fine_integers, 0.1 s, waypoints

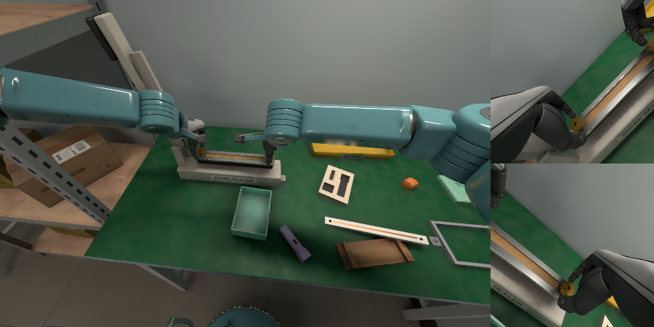R 549 -49 110, 0 0 -100, 99 -11 0, 19, tips 16 23 124, 15 70 125, 7 43 74. L 560 167 109, -1 1 -100, -99 12 1, 19, tips 15 -23 124, 15 -71 125, 6 -43 74. Base. Camera 157 5 512, 66 3 -75, 5 -100 0
54891,-4854,10990,-23433,-20877,-22,1891,1558,2286,12415,1514,7042,12527,651,4311,7368,56005,16677,10930,-20839,23496,182,1913,1538,-2306,12441,1488,-7140,12535,626,-4298,7420,0,0,0

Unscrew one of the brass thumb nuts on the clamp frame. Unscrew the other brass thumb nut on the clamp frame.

54882,-4876,10970,-26776,-16375,-31,1898,1617,2352,12422,1506,7043,12522,642,4312,7365,56009,16666,10930,-16343,26859,71,1902,1481,-2355,12441,1479,-7037,12528,620,-4317,7457,26,25,-7
